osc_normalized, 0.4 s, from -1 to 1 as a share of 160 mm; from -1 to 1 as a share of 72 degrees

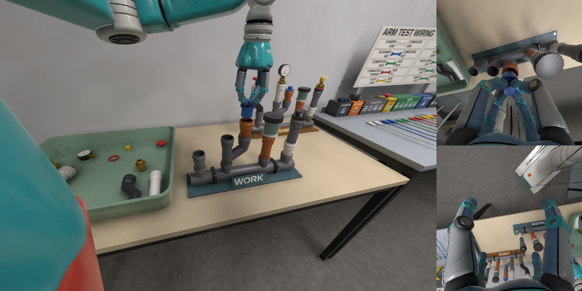R 487 -100 463, 0 0 -100, 0 100 0, 126, tips 0 -73 123, 72 0 123, 0 72 123, -72 0 123. L 483 267 285, -1 2 -100, 100 -7 -1, 13, tips 0 12 122, 12 0 123, 0 -14 123, -14 0 123. Base. Head 43 33. Camera 142 61 397, 61 57 -55, 68 -73 0

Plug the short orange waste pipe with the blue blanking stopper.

[0.000, 0.000, 0.003, 0.000, 0.000, 0.000, -1.00, 0.000, 0.000, 0.000, 0.000, 0.000, 0.000, 0.000, 0.000, 0.000, 0.000, 0.000, 0.000, 0.008, -0.002, -0.058, 0.007, 0.009, 0.000, 1.00, -0.006, 0.001, 0.006, 0.000, 0.000, 0.006, 0.000, 0.000, 0.000, 0.000, -0.006, 0.000, 0.000, 0.000, 0.000, 0.000, 0.000]
